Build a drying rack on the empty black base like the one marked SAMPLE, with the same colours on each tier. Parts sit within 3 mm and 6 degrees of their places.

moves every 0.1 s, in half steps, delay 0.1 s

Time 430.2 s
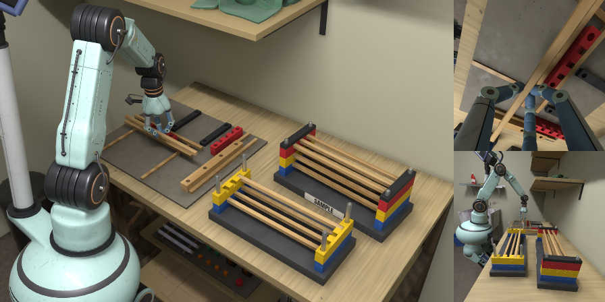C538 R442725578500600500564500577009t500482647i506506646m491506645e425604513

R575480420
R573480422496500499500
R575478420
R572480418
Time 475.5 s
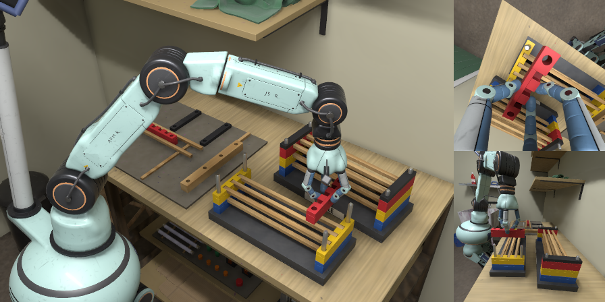C538 R560696464505600496423506564024t500476647i514512645m486512644e472620475

R519518488
R504518498
R498520500
R500520500
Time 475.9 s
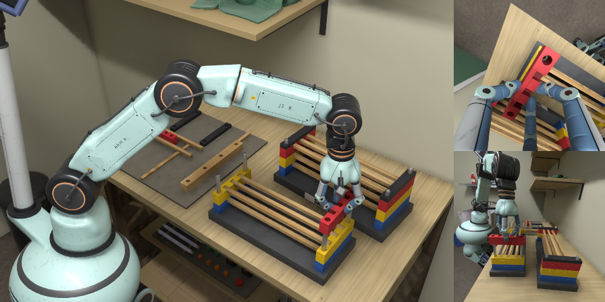C538 R563700461505600496424507564024t500476647i514512645m486512644e475623474

R500514500
hold
hold
hold
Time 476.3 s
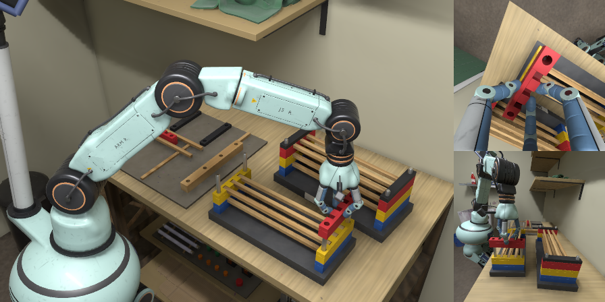C538 R563703461506600496424507564024t500476647i514512645m486512644e475623474

R498522500
R496542502500498500500
R496550502
R496546501
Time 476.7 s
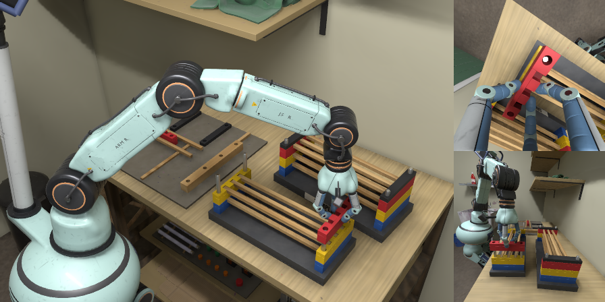C538 R563711462506600496423507563024t500476647i514512645m486511644e476624475

R498542500498500500500
R500532500
R500518500
hold
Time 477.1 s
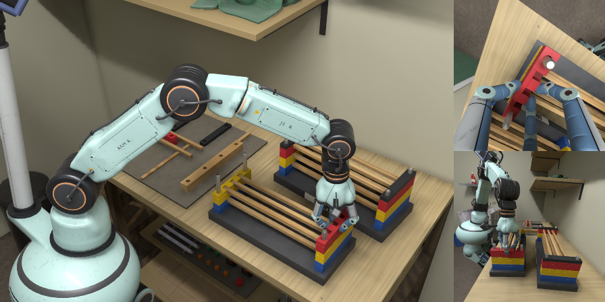C538 R563717462505600495423508563024t500476647i514512645m486511644e477626475

hold
R502500498
Rt500508497i497495498m503495498
R502500498t500503499i499498499m501498499
Rt500499500i501501500m499501500
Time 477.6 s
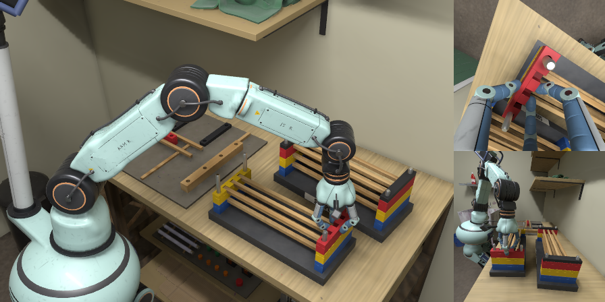C538 R563717461506600495423508563024t500476647i514512645m486511644e477626475

Rt500497500i503502500m497502500
Rt500495499i505502500m495502500
Rt500494499i510503501m491503501
Rt500497500i509502502m492502502
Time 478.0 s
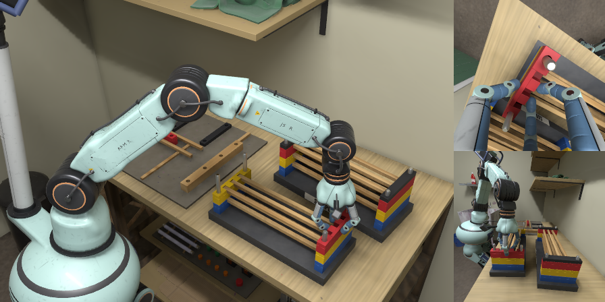C538 R563717461506600495423508563034t500471647i518514645m481514645e477626475

Rm494501502
R500498500t500501500i503500501
R500486500
R500470500i501500500m499500500
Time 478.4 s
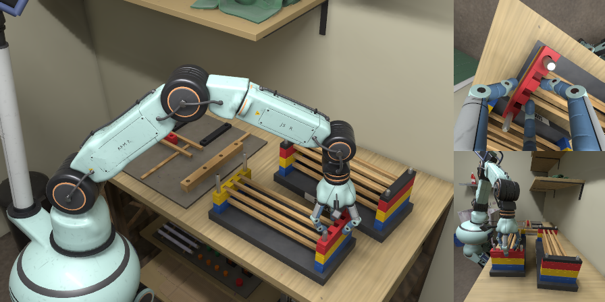C538 R563716461506600495423508563042t500470647i524515646m476515646e477626475

R500458500i501500500m499500500
R500452500
R500460500
R500474500
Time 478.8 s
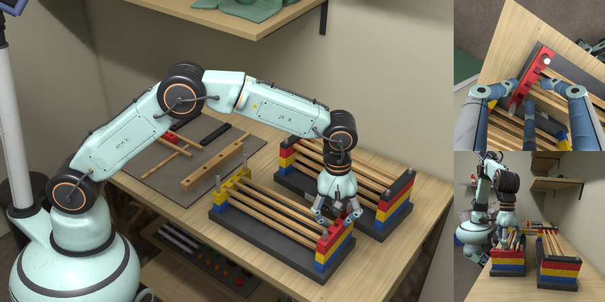C538 R563707461506600495423508563043t500470647i525515646m475515647e475624475

R500486500
hold
hold
hold
R486490516502504500500t500499500i502501500m498501500
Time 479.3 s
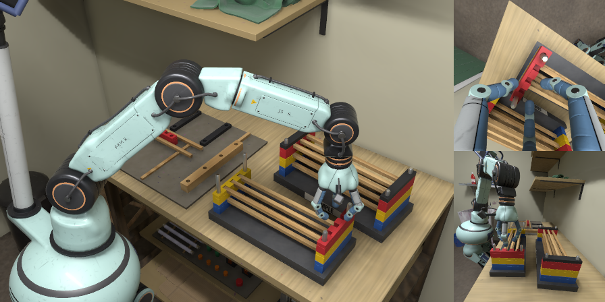C538 R563705461506600495423508563043t500470647i525515646m475515647e475623475

R470480536502510500500
R451476557502516500500
R436482571502522500500t500499500
R429488579502524500500
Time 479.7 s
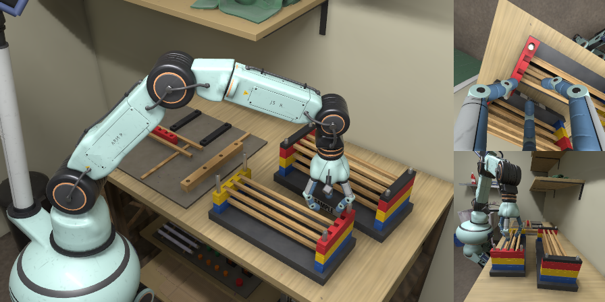C538 R555701470506600496429507570046t500470647i527516646m473516647e466615480

R430490581502524500500
R430494581502524502500
R430496581502524502500
R428498582502524502500
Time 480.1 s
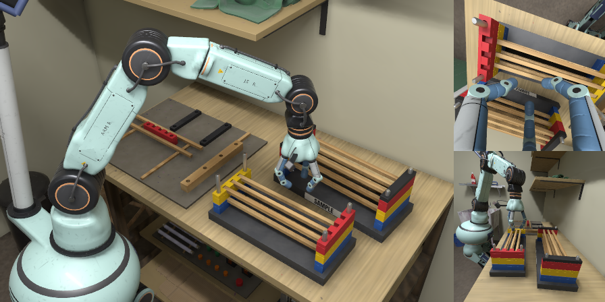C538 R540699488506600496443507582046t500469647i527516646m473516647e453607487

R427498580502524502500
R429500579502524502500
R428504582502526502500
R427506580502524502500
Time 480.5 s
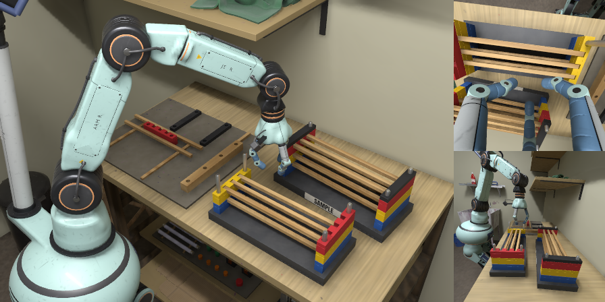C538 R524699506505600496459506591046t500469647i527516646m473516647e442602491

R427506578504524501500
R427508578504524501500
R429512579502524500500
R429514579502524502500
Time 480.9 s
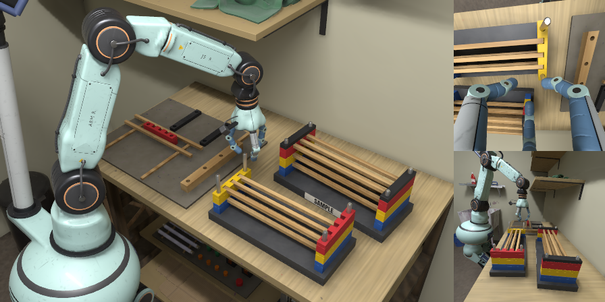C538 R508701523504600497476504597047t500469647i527516646m473516647e434599493

R427516578502524502500
R427518578502524502500
R429520578504522501500
R427522578504524501500
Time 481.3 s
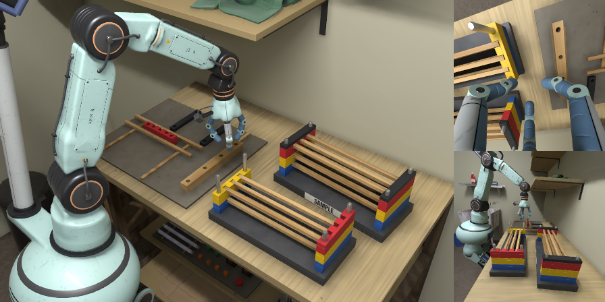C538 R493705540504600497494503600047t500469647i527516646m473516647e430599496

R429524576502524502500
R429526578502524502500
R429526578502524502500
R431526577502526502500
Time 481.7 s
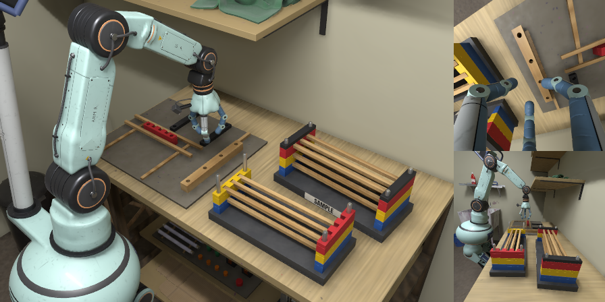C538 R477710557503600498512502599047t500469647i527516646m473516647e429601502

R431526577504526501500
R431526577504526501500
R431526579502526502500
R432526581502526502500
